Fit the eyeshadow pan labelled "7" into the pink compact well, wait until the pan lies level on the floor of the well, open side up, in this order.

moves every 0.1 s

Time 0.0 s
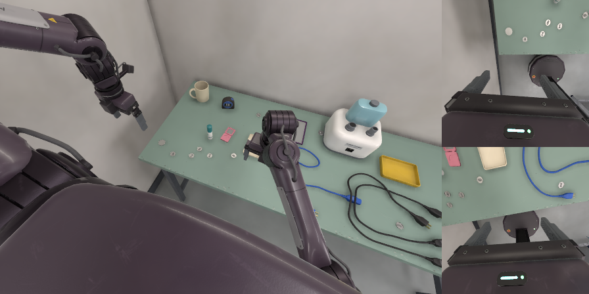C557 R536644324500600500589500454110e554619240 L423627356500600500589500454110e399513299

R500499498 L500499498
B503501494
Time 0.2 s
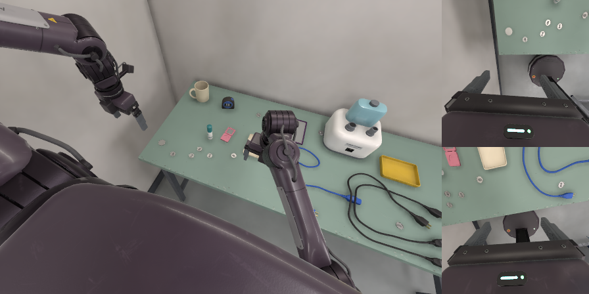C557 R536644324500600500589500454110e554619240 L423627356500600500589500454110e399513298

B511505479
R502500500 B520508461
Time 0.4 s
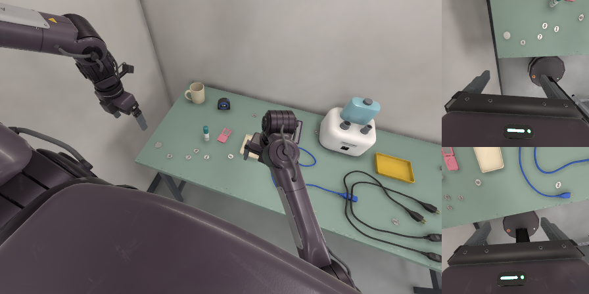C557 R536644325500600500589500454110e554619242 L423626357500600500589500454110e398513298

B525510450
B527511448
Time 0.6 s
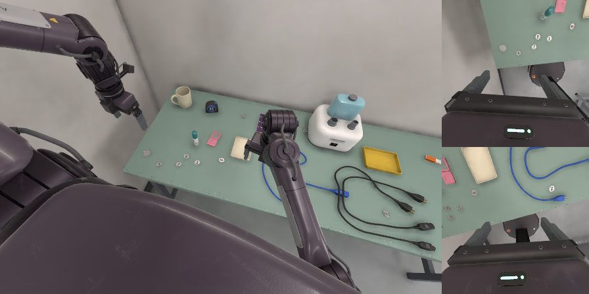C557 R536644325500600500589500454110e554619241 L423627357500600500589500454110e398513296

B524510454
B516506469
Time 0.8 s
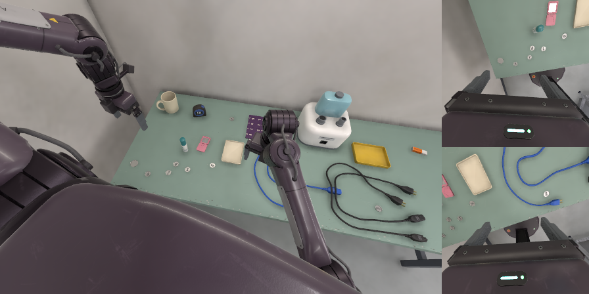C558 R536645323500600499589500454110e553618238 L423627355500600499589499454110e398513294

B506502487
hold
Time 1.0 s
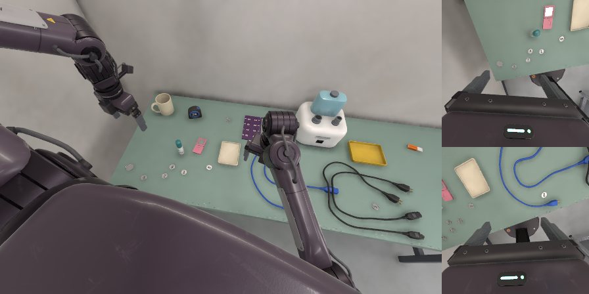C558 R536645322500600500589500455110e553619237 L422627354500600499589500454110e398512296

hold
hold
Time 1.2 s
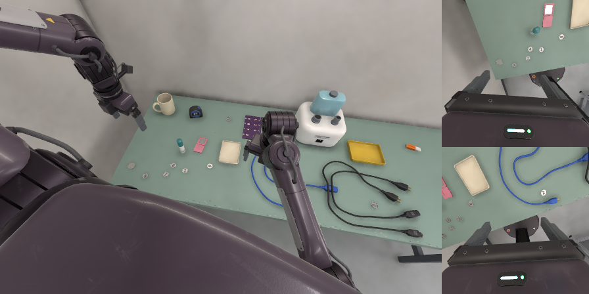C557 R536644324500600500589500455110e554619241 L423626356500600500589500454110e399513299

hold
hold
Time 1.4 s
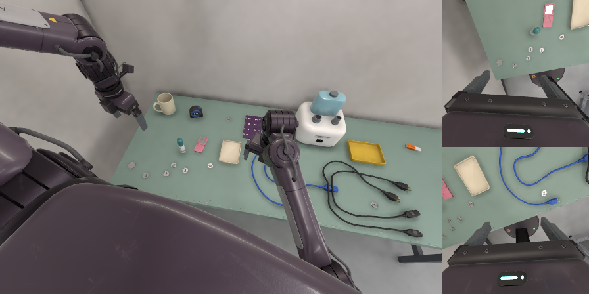C557 R536644325500600500589500454110e554619241 L423627356500600500589500454110e399513299

hold
R500499497
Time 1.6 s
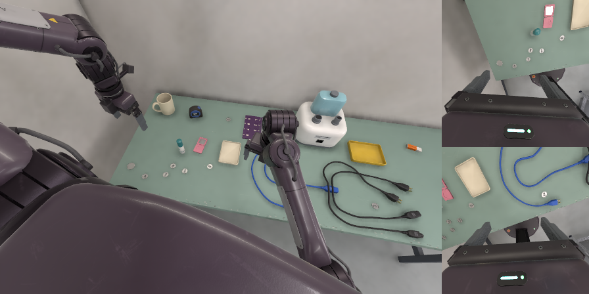C558 R536645324500600500589500454110e554619239 L423627356500600499589500454110e399513298

hold
hold
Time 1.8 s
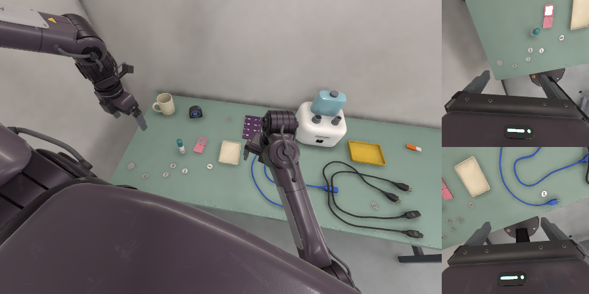C557 R536644324500600500589500454110e554619240 L423627356500600500589500454110e399513299

hold
Le495510502
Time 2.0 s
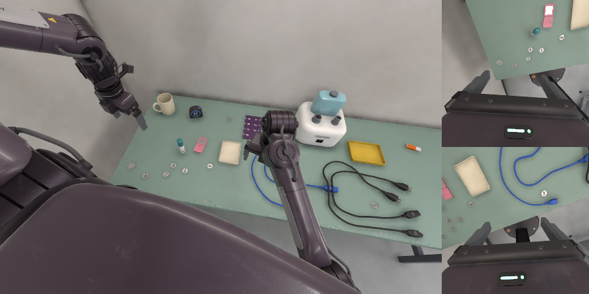C557 R536644324500600500589500454110e554619241 L423627356500600500589500454110e399513299

Le490515499
L501501499500500500460e490517500
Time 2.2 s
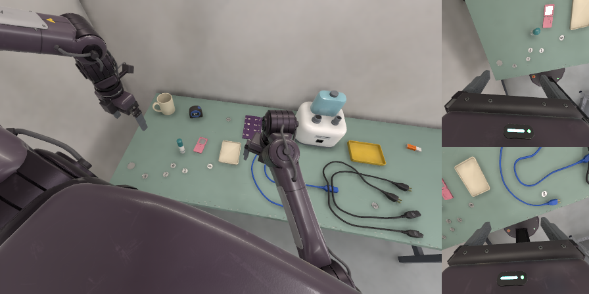C558 R536645324500600500589500454110e554619240 L423627356500600499589500454110e396516298

L503511494500499500460e492518503
L507525490501499500460e494520507
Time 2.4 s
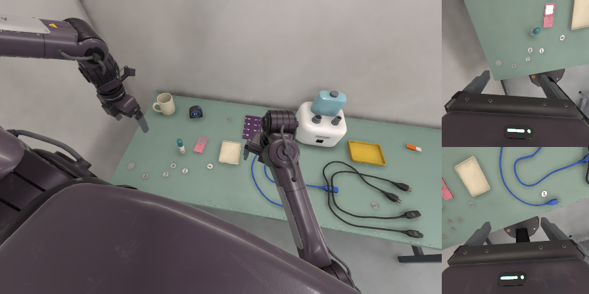C557 R536644324500600500589500454110e554619240 L424631355500600499589499455110e395520298

L510538486501498500500e495525510
L512546484501497500460
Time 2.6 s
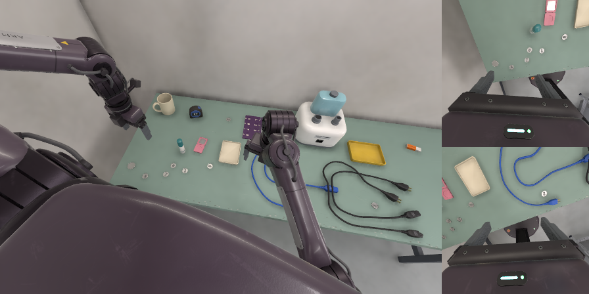C557 R536645324500600500589500454110e554619240 L426640352500600500590500457085e394525300

L513549484500498500460
L513549484500498500461
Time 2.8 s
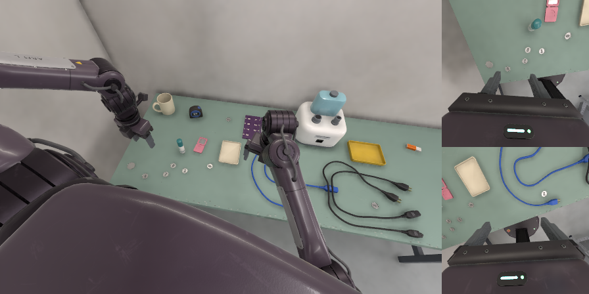C557 R536644324500600500589500454110e554619240 L429652349500600500591500458056e392534302

L511544485501497500500
L509540485501497500500
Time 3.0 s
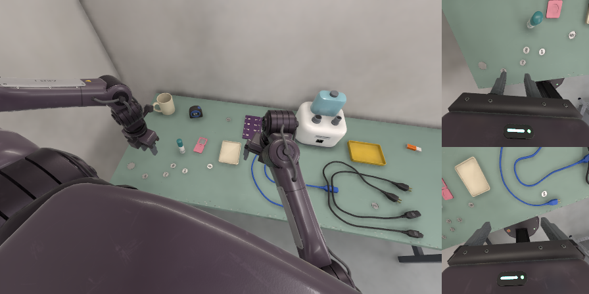C558 R536644324500600500589500454110e554619240 L431662346500600500592500460038e389548301

L509540485500498501500
L511545483500498501500
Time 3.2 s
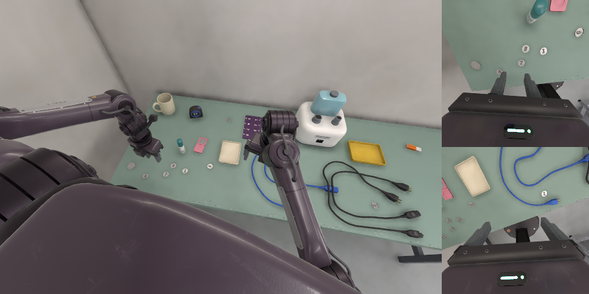C557 R536644324500600500589500454110e554619240 L434672343500600500592500462038e388564296

L513543485501498500500
L511535488501498500500
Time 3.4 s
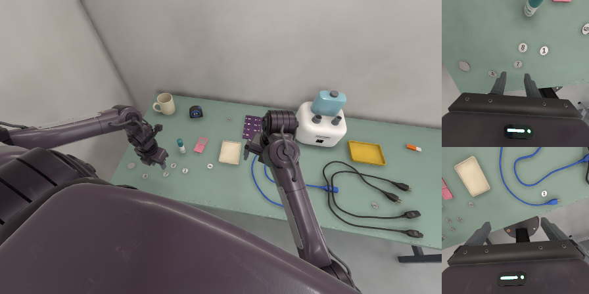C557 R536644324500600500589500454110e554619240 L436681340500600500593500463038e390575293

L507523491
L503509496
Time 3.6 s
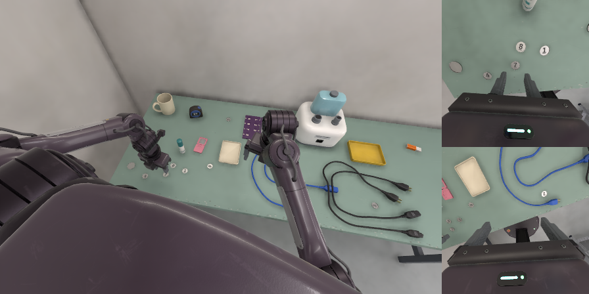C557 R536645324500600500589500454110e554619240 L437685338500600500593500464038e391579292

L501501498
hold
hold
